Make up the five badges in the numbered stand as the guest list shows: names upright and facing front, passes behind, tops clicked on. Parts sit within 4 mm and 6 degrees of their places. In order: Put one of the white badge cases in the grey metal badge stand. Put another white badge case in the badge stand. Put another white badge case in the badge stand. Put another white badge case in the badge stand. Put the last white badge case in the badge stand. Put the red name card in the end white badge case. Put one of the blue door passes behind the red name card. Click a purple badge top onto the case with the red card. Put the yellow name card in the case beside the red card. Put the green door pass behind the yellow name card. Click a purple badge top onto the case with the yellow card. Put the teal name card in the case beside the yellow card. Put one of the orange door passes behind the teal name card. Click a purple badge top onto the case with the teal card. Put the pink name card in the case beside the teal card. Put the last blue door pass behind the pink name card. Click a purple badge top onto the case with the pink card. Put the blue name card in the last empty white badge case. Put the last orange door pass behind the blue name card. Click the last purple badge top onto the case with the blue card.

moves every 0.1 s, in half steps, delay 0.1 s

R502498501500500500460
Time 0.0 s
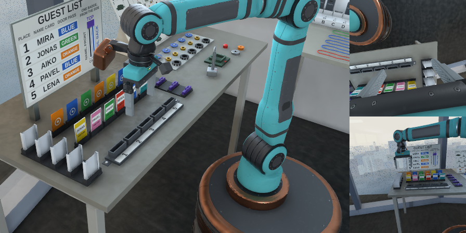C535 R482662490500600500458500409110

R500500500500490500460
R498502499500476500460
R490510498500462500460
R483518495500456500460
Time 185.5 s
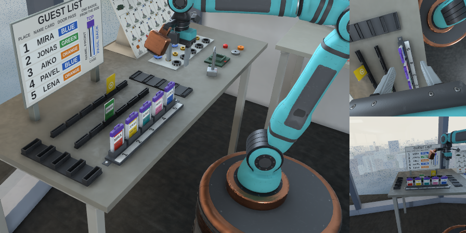C535 R509673577500600500587500450060

hold
hold
hold
hold
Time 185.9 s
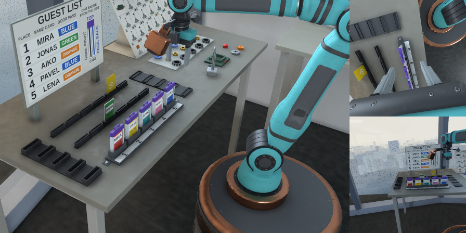C535 R509673577500600500587500450060

done
